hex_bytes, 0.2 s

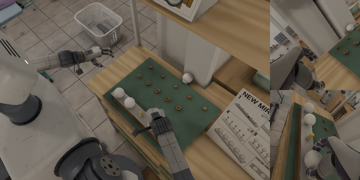R -22 945 378, 1 100 -1, -24 1 97, 60, tips 15 9 124, 24 84 125, 6 84 125, -10 41 65, -21 39 59. L -264 886 740, 41 88 23, -77 47 -43, 71, tips 15 -4 124, 23 -90 125, 6 -90 125, -10 -40 66, -21 -39 60. Base. Camera 1022, -10 85 52, 99 12 0

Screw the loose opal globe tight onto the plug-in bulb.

80F7FD7FE8007F637A5FC800800800800800800800800800800800800800800800800800800800800800416800800800800800800800800800800800800800800800800800800
